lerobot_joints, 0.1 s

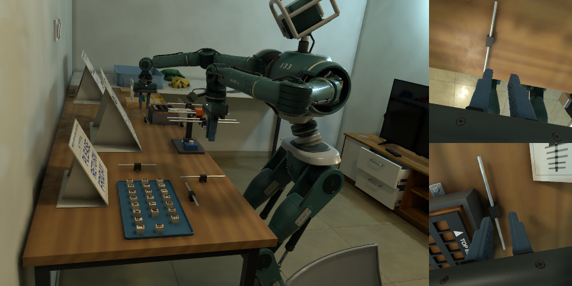R joints 93 53 -114 41 107 -78 -104, 532 -557 83, -1 -1 -100, 100 0 -1, 23. L joints 90 44 -87 114 92 -92 69, 409 154 154, 0 -1 -100, -2 -100 1, 23. Torso joints 351. Base. Camera 798 1304 509, -32 -90 -30, -95 30 11
{"right_j1.pos": 93.1, "right_j2.pos": 52.6, "right_j3.pos": -113.7, "right_j4.pos": 40.5, "right_j5.pos": 107.1, "right_j6.pos": -78.2, "right_j7.pos": -104.4, "right_grip.pos": 21, "left_j1.pos": 90.5, "left_j2.pos": 44.2, "left_j3.pos": -87.4, "left_j4.pos": 114.0, "left_j5.pos": 91.5, "left_j6.pos": -91.9, "left_j7.pos": 68.6, "left_grip.pos": 21, "t1.pos": 350.7, "forward.pos": 0.0, "left.pos": 0.0, "turn_left.pos": 0.0}

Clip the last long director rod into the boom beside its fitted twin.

{"right_j1.pos": 93.3, "right_j2.pos": 52.8, "right_j3.pos": -113.9, "right_j4.pos": 41.2, "right_j5.pos": 106.8, "right_j6.pos": -78.1, "right_j7.pos": -103.9, "right_grip.pos": 21, "left_j1.pos": 90.5, "left_j2.pos": 44.2, "left_j3.pos": -87.4, "left_j4.pos": 113.9, "left_j5.pos": 91.5, "left_j6.pos": -91.9, "left_j7.pos": 68.7, "left_grip.pos": 21, "t1.pos": 350.7, "forward.pos": 0.1, "left.pos": 0.1, "turn_left.pos": 0.0}
